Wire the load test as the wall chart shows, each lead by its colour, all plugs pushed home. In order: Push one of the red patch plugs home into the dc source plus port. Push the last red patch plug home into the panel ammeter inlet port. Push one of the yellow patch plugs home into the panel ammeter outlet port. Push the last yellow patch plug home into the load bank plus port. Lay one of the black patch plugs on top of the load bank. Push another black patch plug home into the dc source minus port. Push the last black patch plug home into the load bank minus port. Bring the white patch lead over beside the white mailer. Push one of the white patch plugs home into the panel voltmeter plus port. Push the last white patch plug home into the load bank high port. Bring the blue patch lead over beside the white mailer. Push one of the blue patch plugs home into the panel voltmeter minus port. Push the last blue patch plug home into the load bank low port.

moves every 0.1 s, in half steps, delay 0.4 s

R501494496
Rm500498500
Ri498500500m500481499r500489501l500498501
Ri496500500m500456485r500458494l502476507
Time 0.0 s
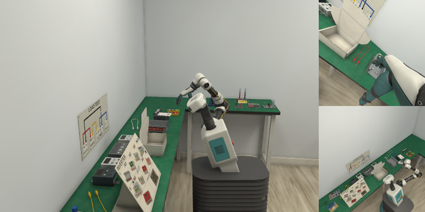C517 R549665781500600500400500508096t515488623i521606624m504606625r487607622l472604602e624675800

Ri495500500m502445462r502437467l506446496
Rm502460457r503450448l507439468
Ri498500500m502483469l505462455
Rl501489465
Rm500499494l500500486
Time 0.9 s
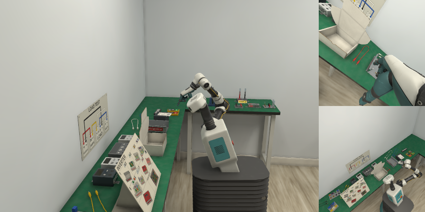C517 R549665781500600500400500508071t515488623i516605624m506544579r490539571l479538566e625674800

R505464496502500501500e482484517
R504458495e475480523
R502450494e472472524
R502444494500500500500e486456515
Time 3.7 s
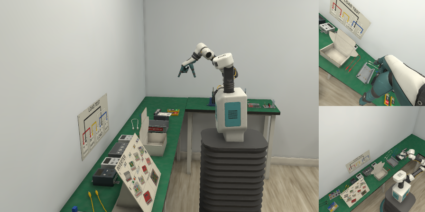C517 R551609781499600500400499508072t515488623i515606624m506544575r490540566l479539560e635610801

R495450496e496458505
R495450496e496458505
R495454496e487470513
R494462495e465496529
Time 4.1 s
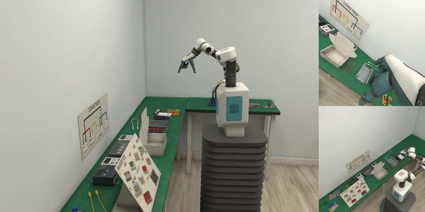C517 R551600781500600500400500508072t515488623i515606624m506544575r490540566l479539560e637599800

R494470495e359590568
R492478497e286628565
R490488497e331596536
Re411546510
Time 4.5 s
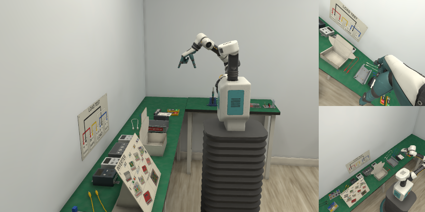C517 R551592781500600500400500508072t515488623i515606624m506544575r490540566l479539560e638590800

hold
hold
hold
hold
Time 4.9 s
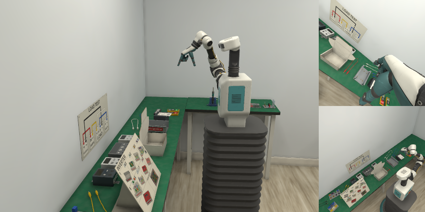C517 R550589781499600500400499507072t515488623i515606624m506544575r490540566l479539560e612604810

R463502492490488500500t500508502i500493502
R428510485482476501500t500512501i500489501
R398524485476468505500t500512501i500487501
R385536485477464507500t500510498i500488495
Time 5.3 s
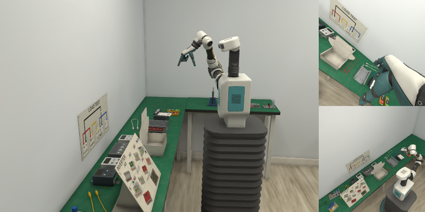C517 R550589781499600500400499507072t515488623i515606624m506544575r490540566l479539560e608606810

R386550491478464509500t500509493i500488487
R389560493481466511500t500512485i500488483
R399572500486470512500t501511485i501490488
R406584504489472514500t501511489i501490495
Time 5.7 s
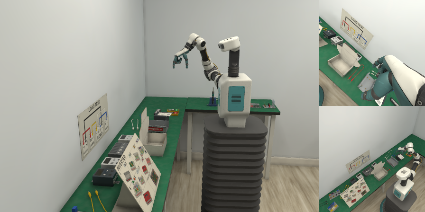C517 R536593779499599487400498491052t515500625i515592625m506544575r490540566l479539560e601610810

R417592509493476515500t501512495i501490499
R426596511497478518500t501508498i501494499
R433600512498480519500t501508499i501495499
R437606512500484520500t500501499i501495498m500500499r500500499l500500499
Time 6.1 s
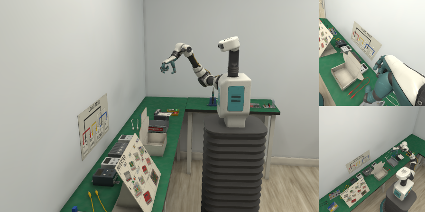C517 R514607778497597474406489468030t516515610i516576608m506544575r490540566l479539560e590622807

R445604513501488518500t499498500i500497500
R453600512501488518500t500501500
R465582509502490517500m500500501
R475562506502494514500i500498499
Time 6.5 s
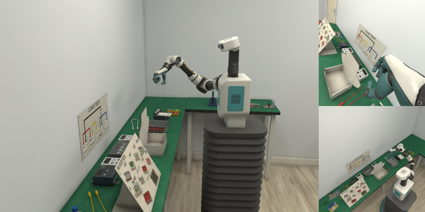C517 R498628780491595470414477454014t517526606i517567607m506544575r490540566l479539560e587634804

R488534503t501510496i502489495m500500498r500500498l500501499
Rt500501500i500500501m500501500r500500501l500500501
R502496497502500501500i499503502m500500501r500500501l500500501
hold
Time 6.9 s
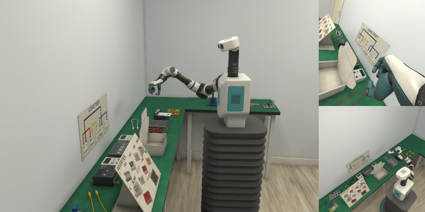C517 R490646782483594469421468448013t517527606i517565607m506544574r490540566l479539559e586644800

hold
Ri500501500
hold
R501492496
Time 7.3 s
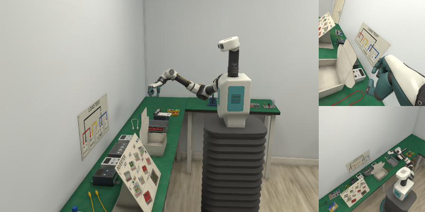C517 R488651783480593470422466447009t517529606i518564608m506544574r490540566l479539560e586646799

R502492494
hold
R502496497
hold
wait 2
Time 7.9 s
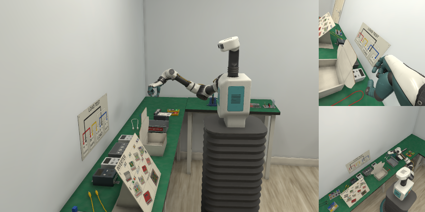C517 R488650783480593470422466447011t517528606i518565608m506543575r490540566l478539560e586646799

B498498502
B494495506
B490491510
B487487514
B483483518
B480480522
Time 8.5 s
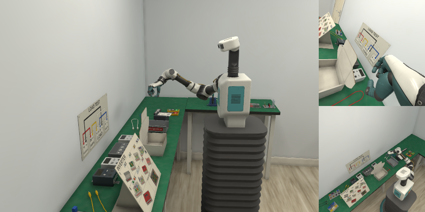C517 R488650783480593470422466447011t517528606i518565608m506543575r490540566l478539560e587646799

B477477525
B474475527
B472473529
B470471532
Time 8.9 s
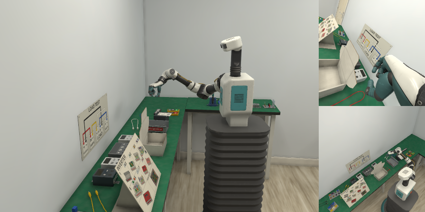C517 R490650783481593469425466444011t517528606i518565608m506543575r490540566l478539560e588646803

B470470533
B469469533
B468468534
B468467535
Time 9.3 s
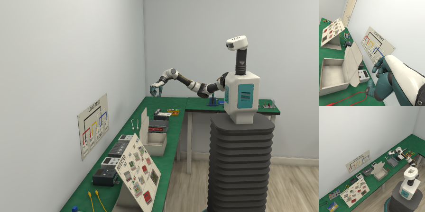C517 R493650782484593467429466438011t517528606i518565608m506543575r490540566l478539560e590646811

B468468534
B469469533
B470471532
B472472531
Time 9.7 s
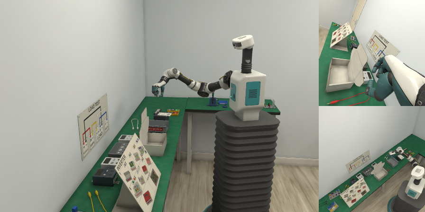C517 R498650783487593466436466431011t517528606i518565608m506543575r490540566l478539560e591646821

B474474528
B476477525
B479480522
B482482520
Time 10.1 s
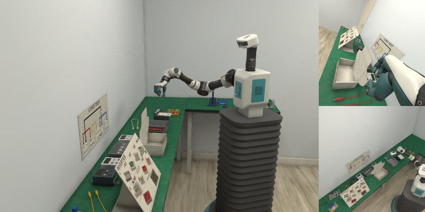C517 R503650784491593465444466425011t517528606i518565608m506543575r490540566l478539560e591646831

B486486516
B489489512
B492493508
hold
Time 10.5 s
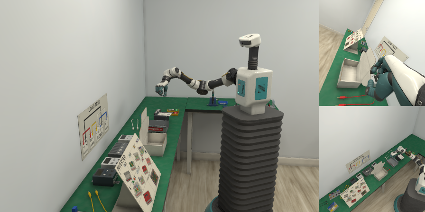C517 R506650785493593464449466421011t517528606i518565608m506543575r490540566l478539560e591646838

hold
hold
hold
hold
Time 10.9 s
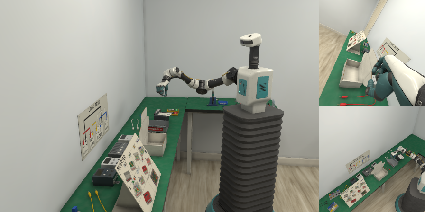C517 R508650786495593464453466419011t517528606i518565608m506543575r490540566l478539560e590646842

hold
hold
hold
hold
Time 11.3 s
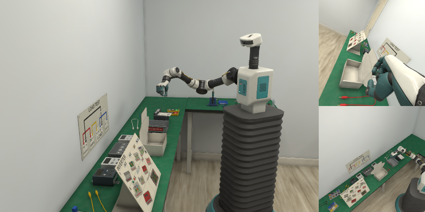C517 R508650785495593464453466419011t517528606i518565608m506543575r490540566l478539560e590646842

R492526497499496504500
R481556498498492509500
R474586498499490512500
R471598495499490514500
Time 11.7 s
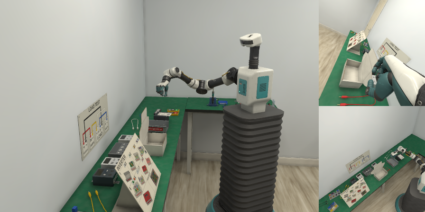C517 R508650785495593464453466419011t517528606i518565608m506543575r490540566l478539560e590646842

R474608495503488512500
R476610495507484510500
R479612491514482505500
R484614488517480501500
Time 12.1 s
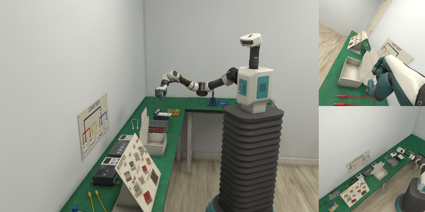C517 R504661785492592463458463417011t517528606i518565608m506543575r490540566l478539560e590651839

R489610484524480495500
R493610482529480492500
R493604480530484493500
R496596479529488495500
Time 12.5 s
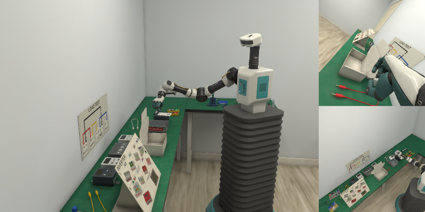C517 R499684784490593465470464412011t517528606i518565608m506543575r490540566l478539560e587659827

R498578483527494498500
R500558487520498500500
R502530494512500501500
R502508497
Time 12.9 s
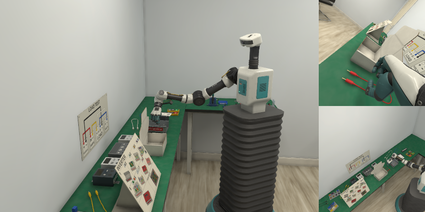C517 R496708782498598481481481404011t517528606i518565608m506543575r490540566l478539560e578660808

hold
hold
hold
R518508499497500500500
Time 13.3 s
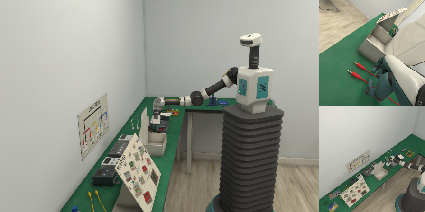C517 R496721779500600494484495401011t517528606i518565608m506543575r490540566l478539560e574657798

R533522500494500501500
R542526502493502502500
R537522501493502502500
R528524499494500501500
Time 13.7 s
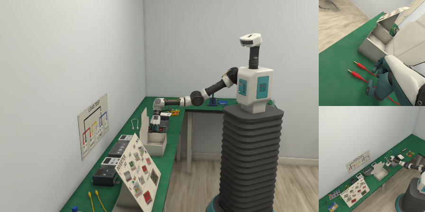C517 R495722779499600496484495401011t517528606i518565608m506543575r490540566l478539560e574657797

R513526500
R504522498
R502516497
hold
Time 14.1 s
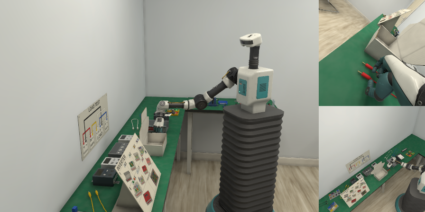C517 R503728780498600491483491402011t517528606i518565608m506543575r490540566l478539560e582666803

hold
hold
hold
R503498500
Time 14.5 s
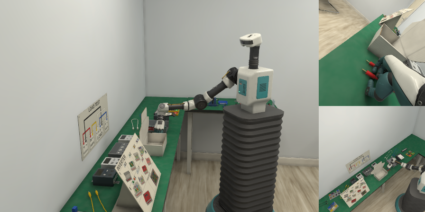C517 R503732779499599490484490402011t517528606i518565608m506543575r490540566l478539560e581666802

hold
R504500498
hold
Rt500504500i500495500
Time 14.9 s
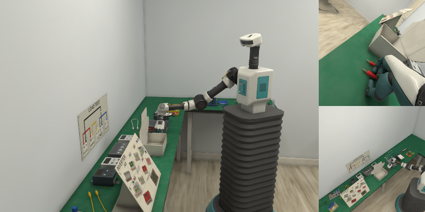C517 R503732780498600490484490402011t517528606i518565608m506543575r490540566l478539560e581666802

hold
Rt500504501i500495500
Ri500501500
Rt500502501i500501500
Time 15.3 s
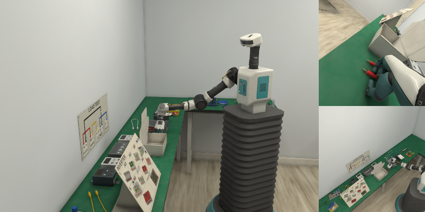C517 R503733780498599490484490402010t517529606i518565608m506543575r490540566l478539560e581666802

hold
Rt501503500
hold
hold
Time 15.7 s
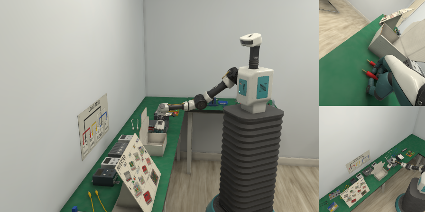C517 R503733780498600490484490402004t517533606i518562608m506543575r490540566l478539560e581666802

Rt500502501
hold
hold
Rt500497500i500499500
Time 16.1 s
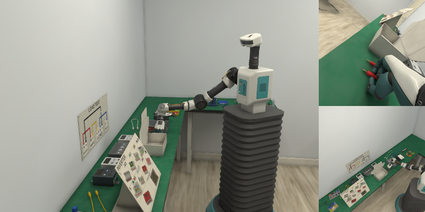C517 R503733780498600490484490402002t518536606i518562608m506543575r490540566l478539560e581666802

Rt500499499i500496499m500500498r500500499l500500499
Rt501500499i501496498m500500497r500500497l501500497
R503498500t501502499i501496498m500500497
Rm500500497r500500497l501501497
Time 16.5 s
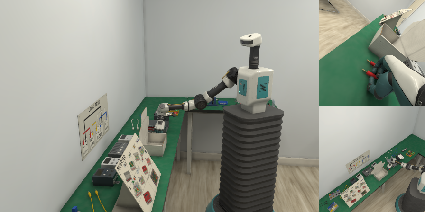C517 R503733780498600490484490402001t517537606i518562608m506543575r490540566l478539560e581666802

R503498500m500500497r500500497l500500498
Rm500500497r500500497l500500498
R504498498m500500497r500500497l500500498
Rm500500497l500501498
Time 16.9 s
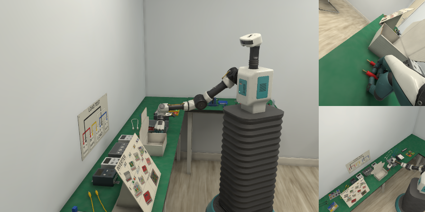C517 R503733779498600490484490402000t518536605i519560607m506543572r490540563l479539557e581666802

Rm500500497r500501498l500501498
hold
Rm500501498l500501499
R503494500r499501499
R504490498
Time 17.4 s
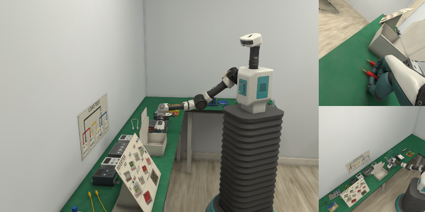C517 R503733780498600490484490402000t518537605i519560607m506543567r490540559l479540554e581666802

R504484498
R504478498t500502499r500501499
R503480500
R503486500
hold
